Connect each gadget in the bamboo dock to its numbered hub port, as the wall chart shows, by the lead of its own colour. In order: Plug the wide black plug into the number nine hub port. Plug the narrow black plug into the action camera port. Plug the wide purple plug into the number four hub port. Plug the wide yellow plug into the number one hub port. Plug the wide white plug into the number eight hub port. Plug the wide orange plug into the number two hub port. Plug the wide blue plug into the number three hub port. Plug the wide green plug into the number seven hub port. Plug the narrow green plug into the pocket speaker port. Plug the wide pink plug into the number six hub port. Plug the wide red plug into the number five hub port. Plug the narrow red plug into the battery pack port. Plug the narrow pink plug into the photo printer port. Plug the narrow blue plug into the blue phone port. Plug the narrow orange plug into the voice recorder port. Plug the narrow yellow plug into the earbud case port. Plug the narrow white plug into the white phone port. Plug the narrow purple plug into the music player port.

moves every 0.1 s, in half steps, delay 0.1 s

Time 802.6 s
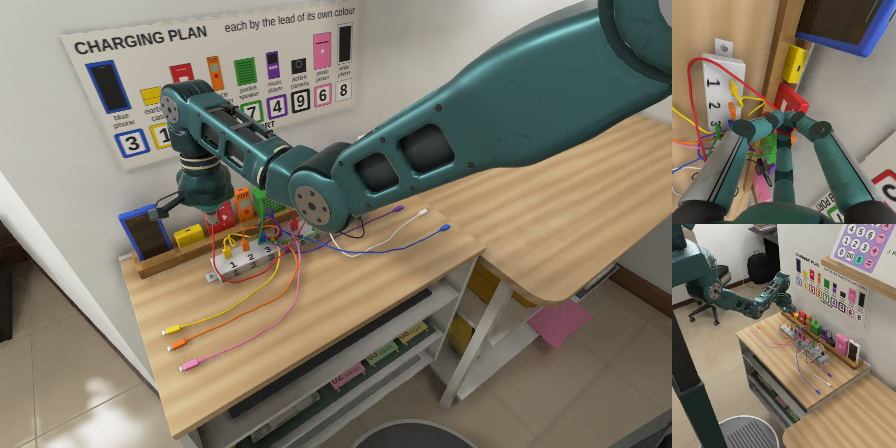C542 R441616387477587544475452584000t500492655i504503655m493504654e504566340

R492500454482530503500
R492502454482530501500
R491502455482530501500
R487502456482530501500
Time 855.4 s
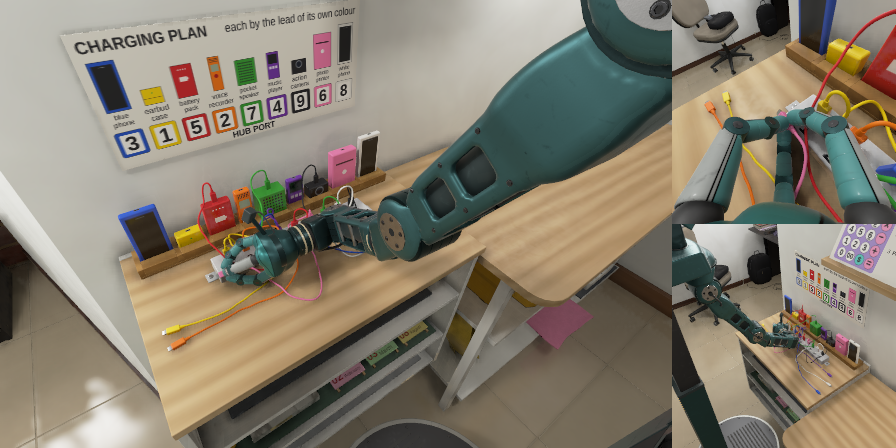C542 R451640368413549496527554580002t500498646i511506651m489506651e532580340

R504492493
hold
R500498498
hold
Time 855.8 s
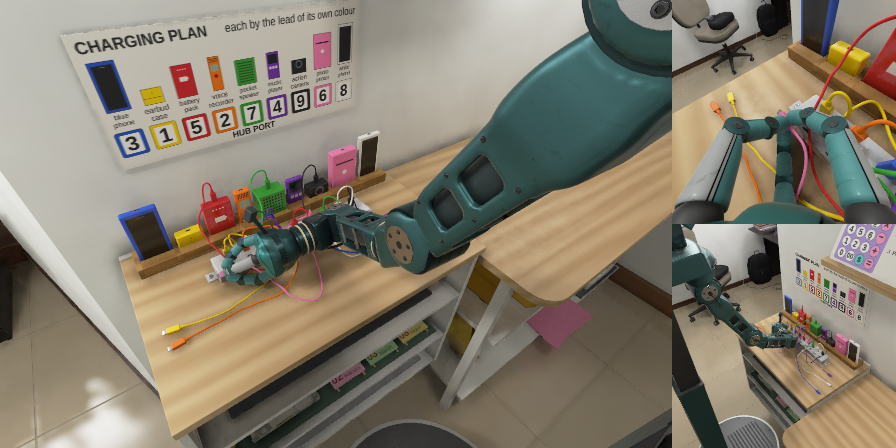C542 R451638367413549496527554580002t500498646i511506651m489506651e534582337

hold
hold
R500496500
R500484500e500484500
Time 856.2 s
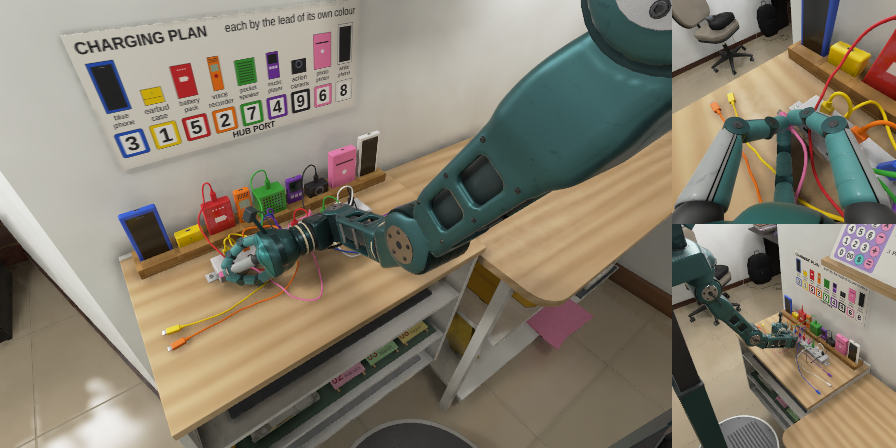C542 R451638367413549496527554580002t500498646i511506651m489506651e534582337

R500468500e500466500
R500456500e502458500
R502456500e501458498
R502464500e497458505
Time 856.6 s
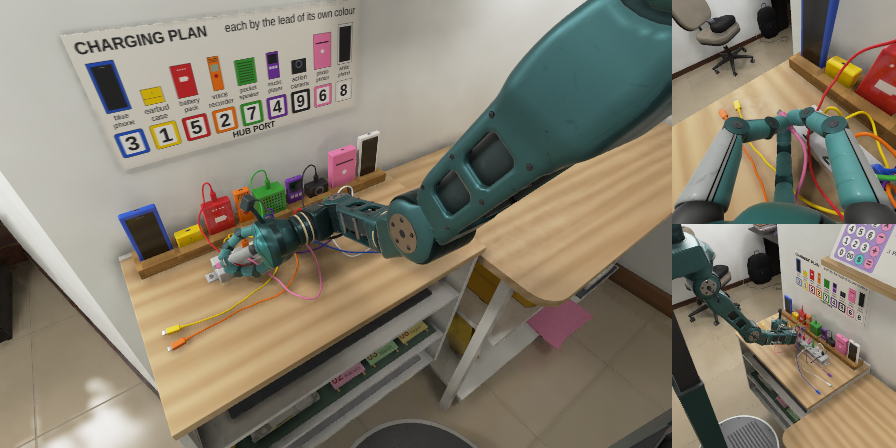C542 R451631367413549496527554580002t500498646i511506651m489506651e534577336

R500480500e497472505
hold
hold
hold
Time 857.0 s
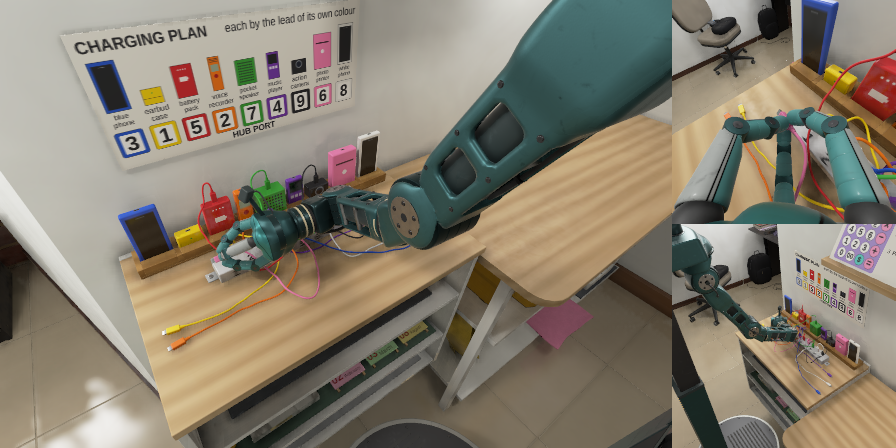C542 R451627367413549496527554580002t500498646i511506651m489506651e534571337

hold
R503486497508496498500
R509470496516492496500
R522456496523490492500
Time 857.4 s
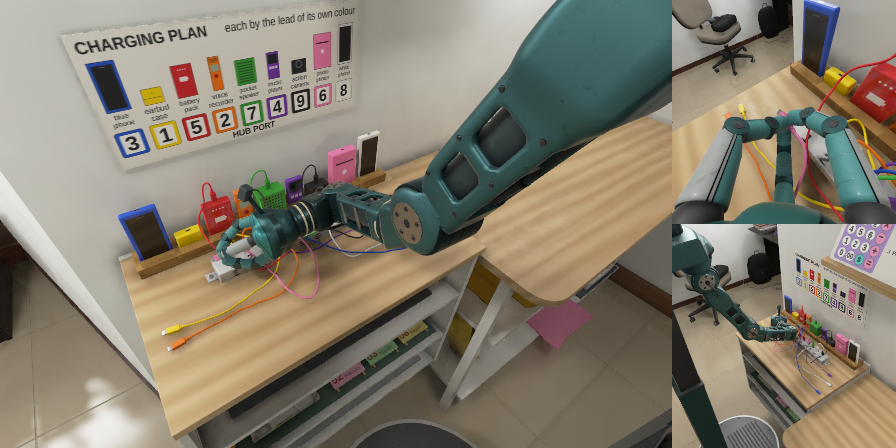C542 R452625366414550496526551582002t500498646i511506651m489506651e535572335

R535448499531490490500
R552444503540490488500
R569446511546490486500
R578452521549492483500
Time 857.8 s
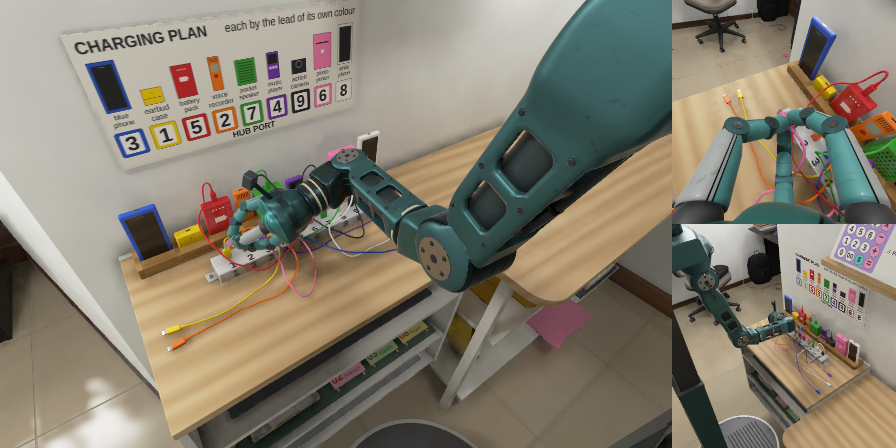C542 R461614367418558504522526594002t500498646i511506651m489506651e542576325

R578460532551496481500
R579468542551498481500
R577476552551500481500
R576482563550500479500
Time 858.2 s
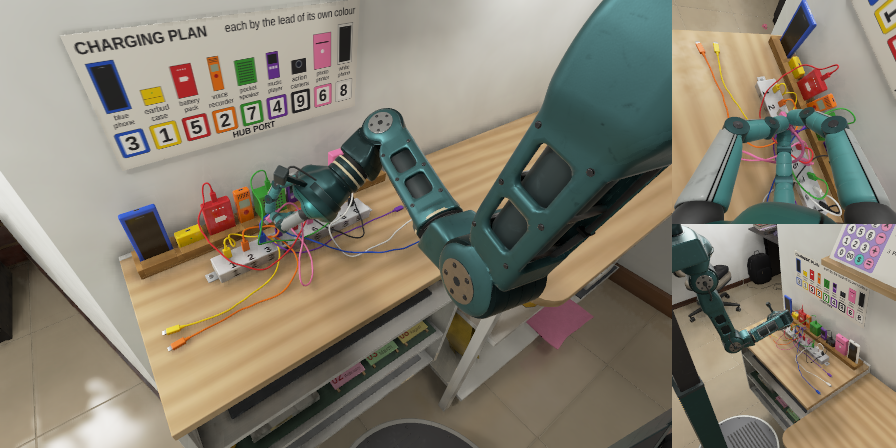C542 R481606376428564528520481596002t500498646i511506651m489506651e549578317

R574486572550498477500
R571490583547496474500
R566492590544494472500
R560496598542490469500
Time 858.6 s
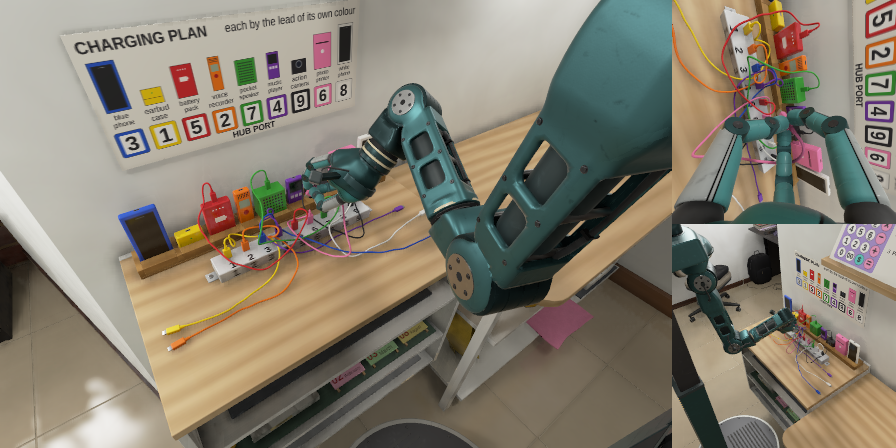C542 R496604392437563546513450585002t500498646i511506651m489506651e550578318

R555500602537488466500
R548502605527484462500
R538502608521482460500
R527502605512480460500
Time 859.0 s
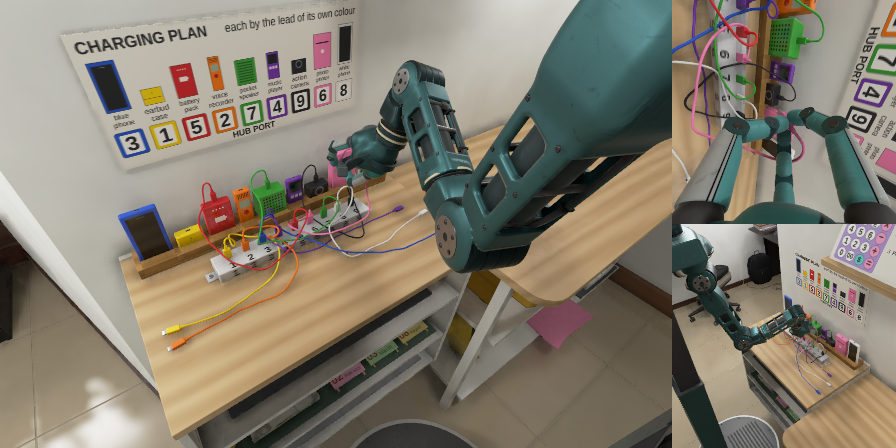C542 R508604414448565556489430571002t500498646i511506651m489506651e548575330

R516502595504480460500
R507502575499484465500
R500502556497490474500
R498502532496494483500
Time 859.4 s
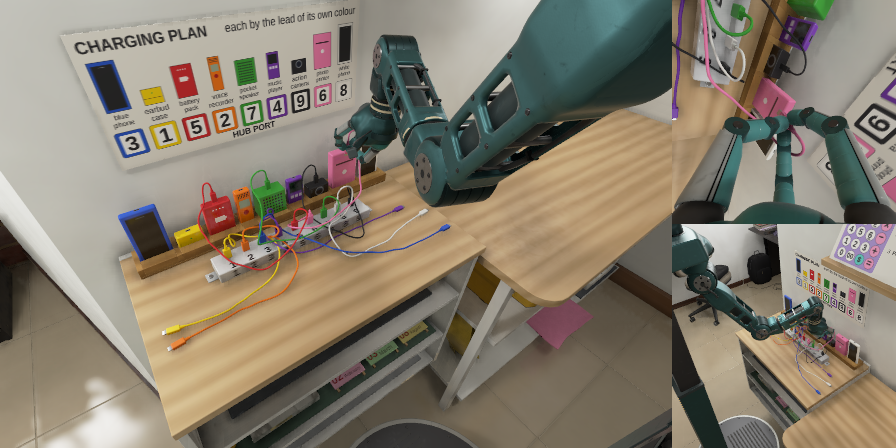C542 R512605432460576551461435566002t500498646i511506651m489506651e543566350

R498500517497496488500
hold
hold
hold
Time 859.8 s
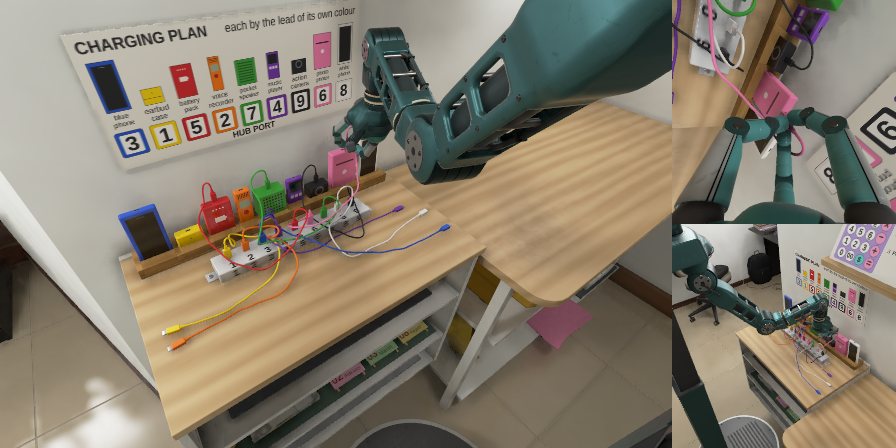C542 R512605435464579549455439566002t500498646i511506651m489506651e540561356

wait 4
R500500508
R501502518
R503504528
R501506535
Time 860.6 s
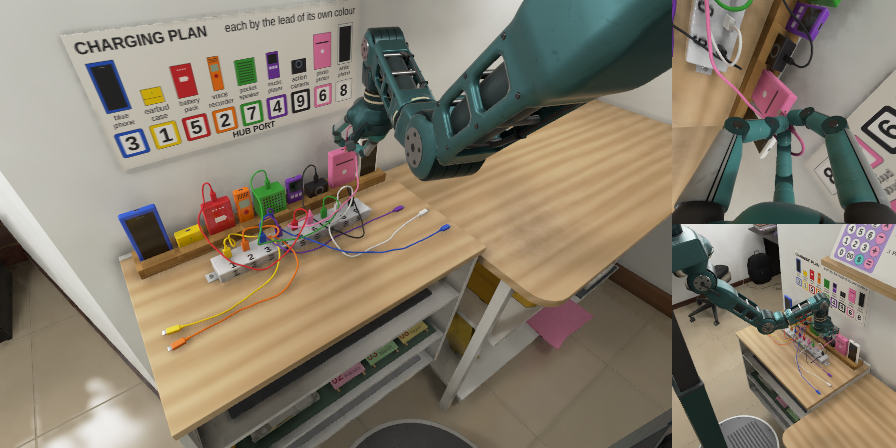C542 R511605437464579549456439566002t500498646i511506651m489506651e540560358

R497506538
R495506538
R494506533
R492506525
